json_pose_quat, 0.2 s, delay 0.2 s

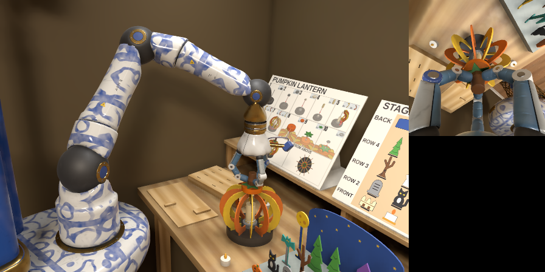R 443 -211 167, 0 0 -100, -100 8 0, 21, tips 0 -17 131, 18 8 132, -15 11 131. Base. Camera -342 -685 616, 73 60 -33, 64 -77 1
{"arm": {"position": [0.443, -0.211, 0.167], "rotation": [0.002, 0.680, -0.733, 0.000], "gripper": 0.021, "thumb": [0.000, -0.017, 0.131], "index": [0.018, 0.008, 0.132], "middle": [-0.015, 0.011, 0.131]}, "base": [0.000, 0.000, 0.000]}

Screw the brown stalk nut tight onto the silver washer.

{"arm": {"position": [0.443, -0.212, 0.166], "rotation": [0.002, 0.697, -0.717, 0.000], "gripper": 0.023, "thumb": [0.000, -0.018, 0.131], "index": [0.019, 0.009, 0.132], "middle": [-0.016, 0.012, 0.132]}}
